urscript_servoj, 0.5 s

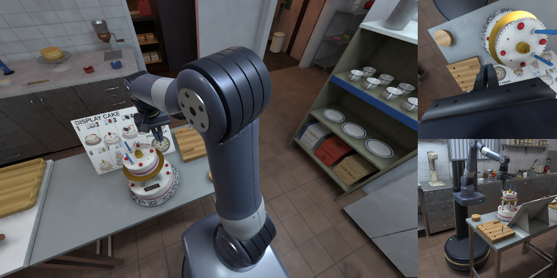R joints -20 24 83 0 73 20, 467 150 308, 1 0 -100, 0 100 0, 6. Torso joints 537. Base. Camera 13 125 779, 60 -24 -76, -37 -93 0
servoj([-0.3556, 0.4138, 1.4528, -0.0058, 1.2699, 0.3562])
rq_move(241)
set_torso([0.537])
set_base([0.000, 0.000, 0.0000])

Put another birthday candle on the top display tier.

servoj([-0.5193, 0.3787, 1.4262, -0.0011, 1.3341, 0.5181])
rq_move(255)
